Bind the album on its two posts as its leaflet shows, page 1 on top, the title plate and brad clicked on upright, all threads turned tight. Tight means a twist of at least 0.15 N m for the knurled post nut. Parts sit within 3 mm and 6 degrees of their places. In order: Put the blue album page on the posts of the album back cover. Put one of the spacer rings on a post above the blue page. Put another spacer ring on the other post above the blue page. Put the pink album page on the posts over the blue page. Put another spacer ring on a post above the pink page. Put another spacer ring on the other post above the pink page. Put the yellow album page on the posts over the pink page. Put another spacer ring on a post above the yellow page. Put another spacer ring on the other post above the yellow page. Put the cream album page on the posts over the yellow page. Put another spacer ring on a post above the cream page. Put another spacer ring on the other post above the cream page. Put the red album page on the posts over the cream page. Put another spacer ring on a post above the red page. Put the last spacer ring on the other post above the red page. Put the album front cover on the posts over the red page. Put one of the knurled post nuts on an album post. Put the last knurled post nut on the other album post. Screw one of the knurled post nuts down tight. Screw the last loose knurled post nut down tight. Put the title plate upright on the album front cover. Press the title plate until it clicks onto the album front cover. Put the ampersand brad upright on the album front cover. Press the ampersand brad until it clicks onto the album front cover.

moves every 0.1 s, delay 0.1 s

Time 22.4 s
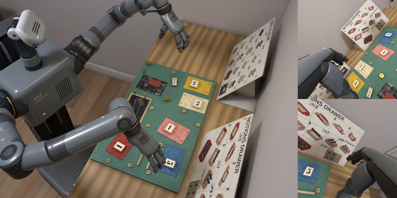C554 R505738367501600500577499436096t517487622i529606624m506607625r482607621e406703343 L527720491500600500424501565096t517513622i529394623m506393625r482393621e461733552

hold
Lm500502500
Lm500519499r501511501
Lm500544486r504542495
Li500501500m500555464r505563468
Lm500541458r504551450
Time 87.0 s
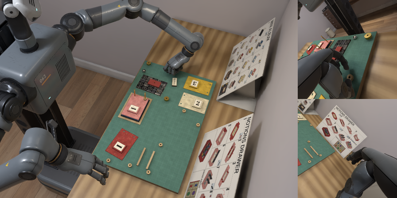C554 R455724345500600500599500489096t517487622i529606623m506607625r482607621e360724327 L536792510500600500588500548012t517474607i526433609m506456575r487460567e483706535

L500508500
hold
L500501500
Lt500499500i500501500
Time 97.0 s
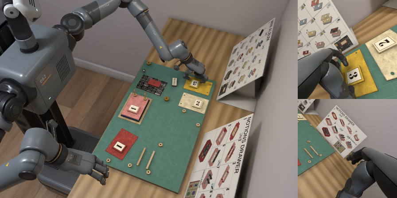C554 R455724345500600500599500489096t517487622i529606623m506607625r482607621e360724327 L562789493500600500402500518033t517488611i527419612m506456575r487460566e473700547

hold
L501505497500501500500
L501510495
L501512497
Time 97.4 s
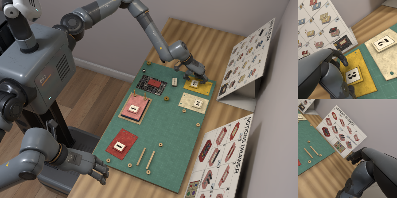C554 R455724345500600500599500489096t517487622i529606623m506607625r482607621e360724327 L563790492500600500402500518033t517488611i527419612m506456575r487460566e474700547

L501510500t500498498i500502498
L500506500t501497500i500503500
L500503500t500498497i500502497
L500502500t500499500i500501500
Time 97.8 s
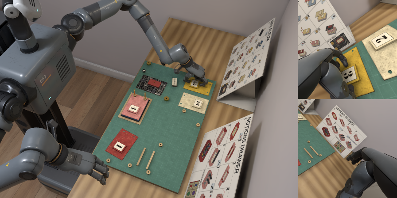C554 R455724345500600500599500489096t517487622i529606623m506607625r482607621e360724327 L563794492500600500402500518030t517486610i527421611m506456575r487460566e475703546

L499503500t500497499i500503499m500500499r500500499
Lt500493499i499506498m500500497r500500497
Lt501492499i500507498
Lt501492498i500508497m500500497r500500497
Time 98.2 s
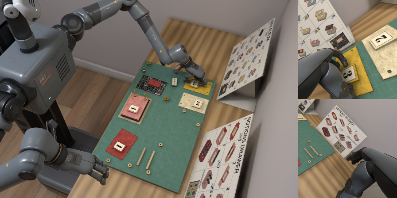C554 R455724345500600500599500489096t517487622i529606623m506607625r482607621e360724327 L563795492500600500402500518025t517482608i526426609m506456573r487460564e475703546

Lt501492498m500500497r500500497
Lm500500497r500500497
Lm500500497r500500497
Lm500500497r500500497
Lm500500497
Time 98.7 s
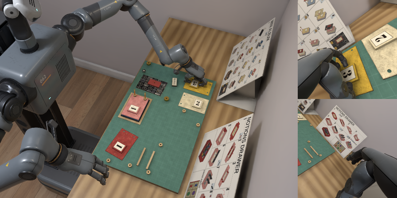C554 R455724345500600500599500489096t517487622i529606623m506607625r482607621e360724327 L563795492500600500402500518023t517481608i526426608m506456569r487460560e475703545

hold
Lm500500497r500499498
hold
hold
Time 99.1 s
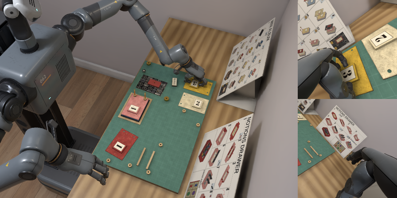C554 R455724345500600500599500489096t517487622i529606623m506607625r482607621e360724327 L563795492500600500402500518023t517481608i526426608m506456565r487459558e475703545

L500489500500502500500m500499499r500498499
L499477499500506500500
L496472497500516500500
L492473496500525500500
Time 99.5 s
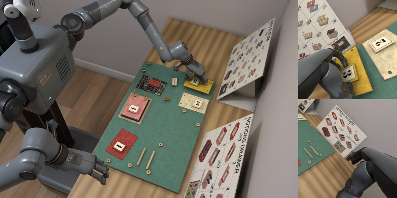C554 R455724345500600500599500489096t517487622i529606623m506607625r482607621e360724327 L562788492500600500403500526023t517481608i526426608m506455563r486457556e474700547

L489477496500529500500
L488482495500529500500
L486487493500530501500
L483489491501531501500
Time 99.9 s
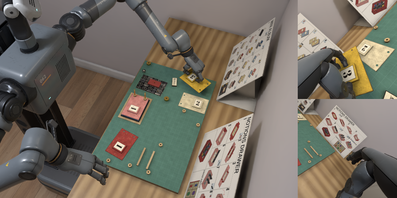C554 R455724345500600500599500489096t517487622i529606623m506607625r482607621e360724327 L557779490501600500423500564023t517481608i526426608m506455563r486457556e470693549

L480491489501533501500
L478494489500533501500
L477497489500534501500
L477498489500534501500
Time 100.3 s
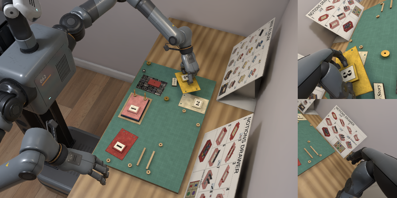C554 R455724345500600500599500489096t517487622i529606623m506607625r482607621e360724327 L549776485501600500462500593023t517481608i526426608m506455563r486457556e470693549

L477499488500534502500
L478499489501534501500e511505490
L477500489501534501500e511504489
L477499489500533501500e512505488
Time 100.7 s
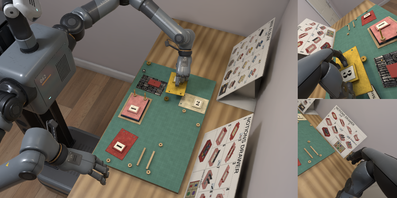C554 R455724345500600500599500489096t517487622i529606623m506607625r482607621e360724327 L540775481501600500507500600023t517481608i526426608m506455563r486457556e473695547

L477499490500533502500
L477499489501534501500
L477499489501534501500
L477499489501533501500
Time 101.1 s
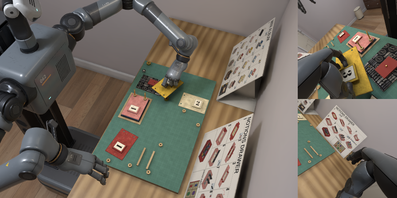C554 R455724345500600500599500489096t517487622i529606623m506607625r482607621e360724327 L529774476501600500561500580023t517481608i526426608m506455563r486457556e478698542

L478498489500533500500e510502486
L478498489500533500500e510500485
L477498488501533501500e509501485
L478499489501533501500e509503485
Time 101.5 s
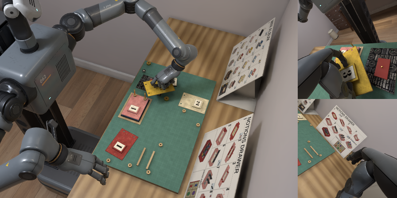C554 R455724345500600500599500489096t517487622i529606623m506607625r482607621e360724327 L519773471501600499592500540023t517481608i526426608m506455563r486457556e482699536

L478498489500533500500e508501486
L478498489500532500500e507501487
L477498489501532500500e507501486
L477498488501533500500e507501485
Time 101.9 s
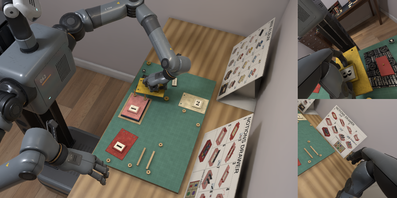C554 R455724345500600500599500489096t517487622i529606623m506607625r482607621e360724327 L509773466501600500599499490023t517481608i526426608m506455563r486457556e485699530

L478498488500533501500e506501486
L478498489500533501500e506499485
L477498490500533500500
L477498489500533500500
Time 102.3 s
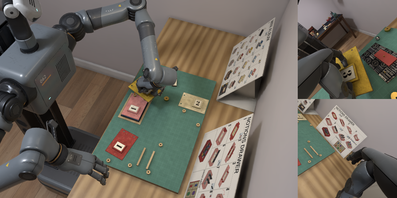C554 R455724344500600500599500489096t517487622i529606623m506607625r482607621e360724327 L499772461500600500582500442023t517481608i526426608m506455563r486457556e488699524

L478498488500532500500e505493483
L478498488500532500500e505488479
L477498489500533500500e504485478
L477498489500533500500e503485480
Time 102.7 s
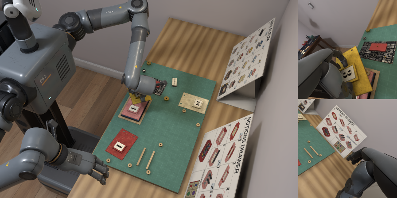C554 R455724345500600500599500489096t517487622i529606623m506607625r482607621e360724327 L489771456500600500543500410023t517481608i526426608m506455563r486457556e490697517

L478498489500532500500e502488481
L479499490500530500500e500484479
L483503492500526500500e500489482
L488509494500519500500e502501489
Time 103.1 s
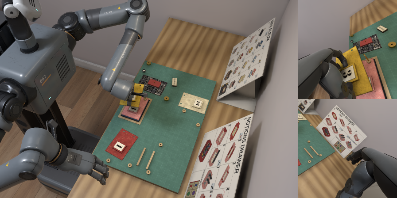C554 R455724345500600500599500489096t517487622i529606623m506607625r482607621e360724327 L480771452501600500496500400023t517481608i526426608m506455563r486457556e491690507

L493510497500512501500e502504493
hold
hold
hold
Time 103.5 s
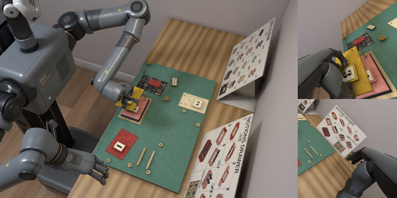C554 R455724345500600500599500489096t517487622i529606623m506607625r482607621e360724327 L477774451500600500481500402023t517481608i526426608m506455563r486457556e492690504

hold
L504501499
L510503499
L512504499
L512504499
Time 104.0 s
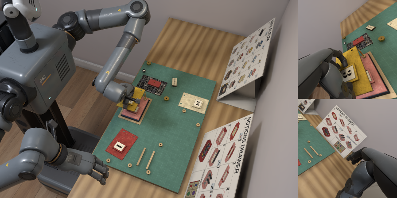C554 R455724345500600500599500489096t517487622i529606623m506607625r482607621e360724327 L479775451500600500482500402023t517481608i526426608m506455563r486457556e492691504

L508504499499501500500
L504505499
L502505500
L501505500
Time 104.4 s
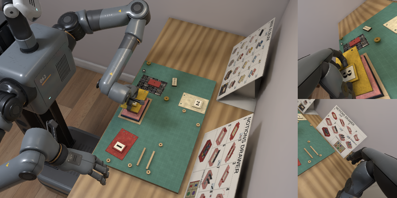C554 R455724345500600500599500489096t517487622i529606623m506607625r482607621e360724327 L483777450499600499481499402023t517481608i526426608m506455563r486457556e492692504

L500503500
hold
hold
L497493501
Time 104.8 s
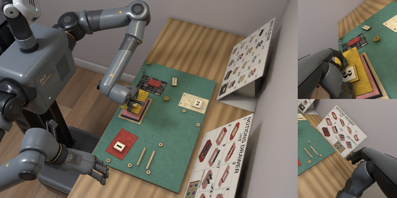C554 R455724344500600500599500489096t517487622i529606623m506607625r482607621e360724327 L483778450499600499481499402023t517481608i526426608m506455563r486457556e492693504

L494487502
L488490503500500499500
L483496504
L489499503
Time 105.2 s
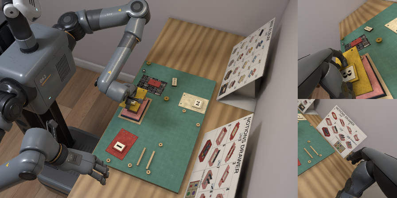C554 R455724345500600500599500489096t517487622i529606623m506607625r482607621e360724327 L480774451500600499481499402023t517481608i526426608m506455563r486457556e492691505

hold
hold
L504501499
L509502498
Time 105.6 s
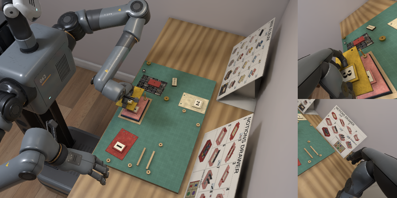C554 R455724345500600500599500489096t517487622i529606623m506607625r482607621e360724327 L477774452500600499481500402023t517481608i526426608m506455563r486457556e492691505

L511503497
L511504497
L508505498
L505505499499500500500
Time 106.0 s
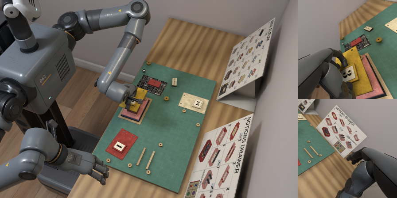C554 R455724345500600500599500489096t517487622i529606623m506607625r482607621e360724327 L481775451500600500481500402023t517481608i526426608m506455563r486457556e492692505

L502505500
L500505500
hold
L500501500
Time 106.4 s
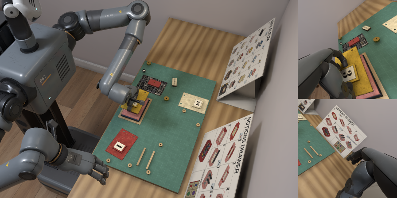C554 R455724345500600500599500489096t517487622i529606623m506607625r482607621e360724327 L483778450500600499481499402023t517481608i526426608m506455563r486457556e492693505

hold
hold
L500507501
L500515501
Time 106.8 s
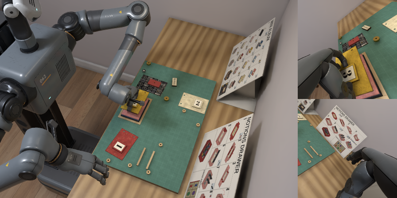C554 R455724345500600500599500489096t517487622i529606623m506607625r482607621e360724327 L483778450500600499481499402023t517481608i526426608m506455563r486457556e492694505

L500520500
L500521500t501492498i499507499e501509492
L500517501
L500511501
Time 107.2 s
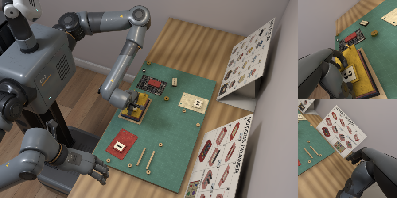C554 R455724345500600500599500489096t517487622i529606623m506607625r482607621e360724327 L483787450500600499481499402023t517481608i526427608m506455563r486457556e493698502

L499506501
hold
hold
hold
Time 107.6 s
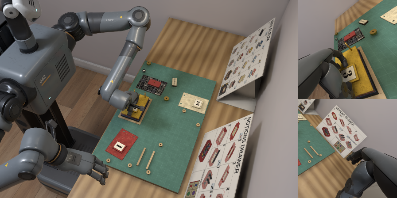C554 R455724344500600500599500489096t517487622i529606623m506607625r482607621e360724327 L483788450500600498481498402023t516480606i526426609m506455563r486457556e493698502

hold
hold
hold
hold
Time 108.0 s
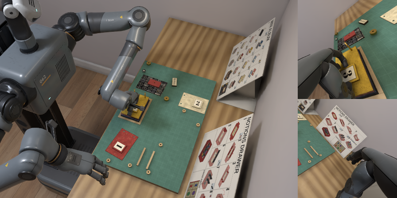C554 R455724344500600500599500489096t517487622i529606623m506607625r482607621e360724327 L483788450500600498481498402023t516480606i526426609m506455563r486457556e493698502

hold
hold
hold
Lt502493500i499509497
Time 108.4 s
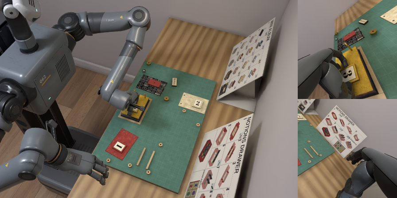C554 R455724344500600500599500489096t517487622i529606623m506607625r482607621e360724327 L483788450500600498481498402023t516480606i526426609m506455563r486457556e493698502

hold
hold
hold
hold
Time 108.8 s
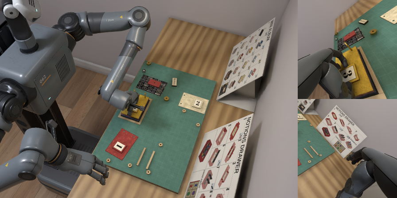C554 R455724344500600500599500489096t517487622i529606623m506607625r482607621e360724327 L483788450500600498481498402023t516480606i526426609m506455563r486457556e493698502

hold
hold
hold
hold
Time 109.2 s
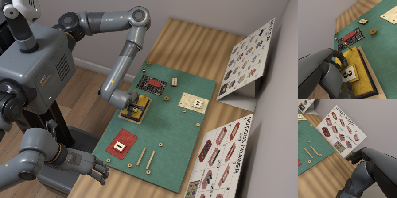C554 R455724344500600500599500489096t517487622i529606623m506607625r482607621e360724327 L483788450500600498481498402023t516480606i526426609m506455563r486457556e493698502

hold
hold
hold
hold
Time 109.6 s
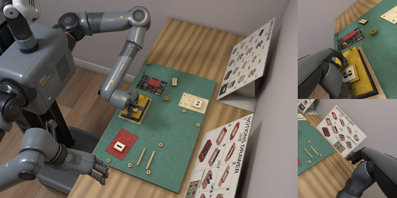C554 R455724344500600500599500489096t517487622i529606623m506607625r482607621e360724327 L483788450500600498481498402023t516480606i526426609m506455563r486457556e493698502

hold
hold
Lt503493500i499509496
hold
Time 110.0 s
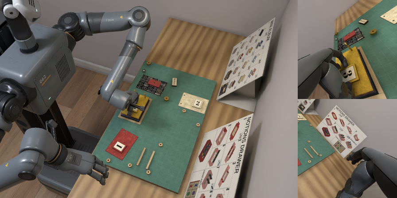C554 R455724344500600500599500489096t517487622i529606623m506607625r482607621e360724327 L483788450500600498481498402023t516480606i526426609m506455563r486457556e493698502

hold
hold
L500503501501499501500t502495501i499506498
L500501501t501499500i500502499
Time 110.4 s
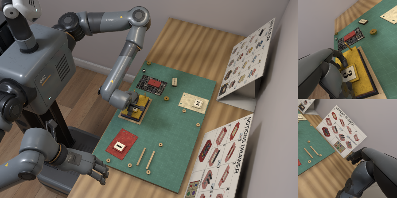C554 R455724344500600500599500489096t517487622i529606623m506607625r482607621e360724327 L483788450500600498481498402023t517480606i526426609m506455563r486457556e493698502

L500500501t500501500i500499500
L500500501t500502500i500499500
L500499501501500500500t500503500i500498500
L500497500t501500501i500501500m500501512r500503511
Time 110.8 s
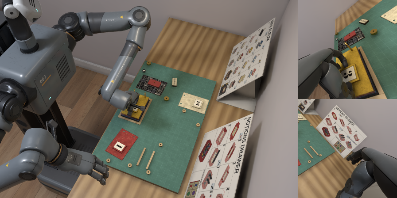C554 R455724344500600500599500489096t517487622i529606623m506607625r482607621e360724327 L483788450499600498481498402025t516482607i527425609m506455563r486457556e493698502

L500489499500497500500t501496500i500504499m500501510r500503509
L501481497500493500500t501495500i500505499m500500505r500501505
L506481491500485500500t500499500i500501500m500500503r500500503
L511485485501476500500t500498501i500504501
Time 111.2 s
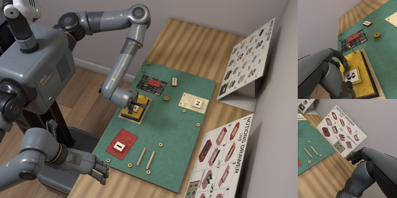C554 R455724345500600500599500489096t517487622i529606623m506607625r482607621e360724327 L483783449500600499486498401021t517479607i526428608m506456572r487460564e493696503

L515493480501471500500t500498501i500504501
L516501476500469500500t500497500i500505500e501506482
L517504476500469500500t500497500
L517503476500469500500i500501500
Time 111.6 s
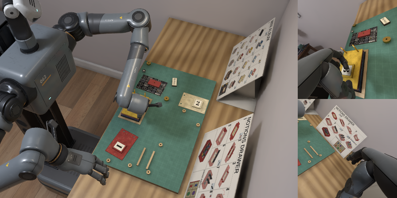C554 R455724344500600500599500489096t517487622i529606623m506607625r482607621e360724327 L490780440500600499533499406015t517477608i526433609m506457575r487460567e493697497

L517504477500469500500t500499499i500503499m500500499r500500499
L517504477500469500500t499500500i500501500m500499500r500499500e499509484
L517504476499469500500t500499500i500501500r500499500
L517504476499469499500t501496499i500503499m500500498r500500498
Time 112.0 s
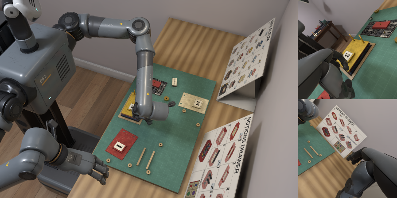C554 R455723345500600500599500489096t517487622i529606623m506607625r482607621e360724327 L498781429500600500573500432013t517475607i526435609m506456574r487459566e493702489

L517504477500469499500t500499500i500499500m500500501r500501500
L517503477500469500500m500500501e498508488
L517504477499469500500e497507487
L517504476499469499500e498508489
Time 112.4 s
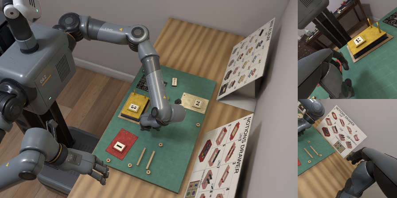C554 R455724345500600500599500489096t517487622i529606623m506607625r482607621e360724327 L505783418500600501597500474012t517473607i526434608m506456575r487460566e492707483

L517504476500469499500e497508490
L517504477500470500500e497508490
L516503478499471500500e498504492
L514506480499473499500e499505496
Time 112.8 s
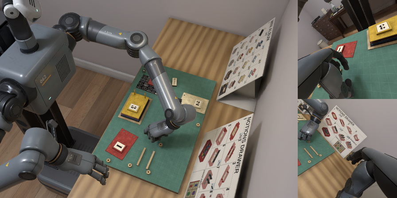C554 R455723344500600500599500489096t517487622i529606623m506607625r482607621e360724327 L512785409500600501599500515012t517474607i526434609m506456575r487460566e491710477

L510510486499479499500e499504501
L506513492499485499500
L503509497
L501503500500498500500
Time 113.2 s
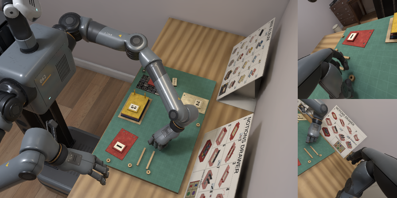C554 R455724345500600500599500489096t517487622i529606623m506607625r482607621e360724327 L516789402500600500588500548012t517474607i526434609m506456575r487460566e490713476

hold
hold
L499504500
L499508500
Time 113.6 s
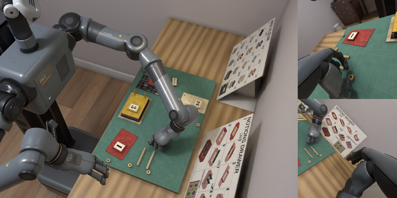C554 R455724344500600500599500489096t517487622i529606623m506607625r482607621e360724327 L516789402500600500587500549012t517474607i526434609m506456575r487460566e490713476

L499510500
L499510500499501499500
L499509500
L500506500500500500500
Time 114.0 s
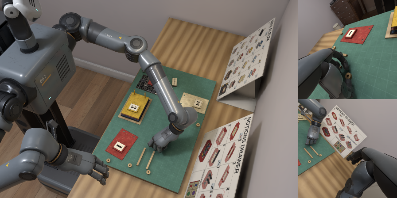C554 R455724344500600500599500489096t517487622i529606623m506607625r482607621e360724327 L516794402500600500588500548012t517474607i526434609m506456575r487460566e489715476

L500503500
hold
L500501500t500497500i500502500
Lt500495500i500504500
Li500504500
Li500504500
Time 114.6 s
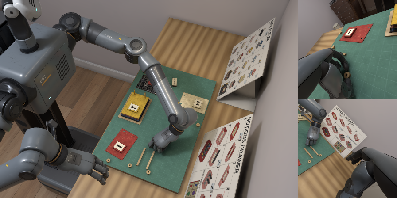C554 R455724345500600500599500489096t517487622i529606623m506607625r482607621e360724327 L516795401500600500588500548011t517473607i526434608m506456575r487460566e489717475

Li500504500
Lt500499500i500504500
Lt500498500i500504500
Lt500501500i500501500
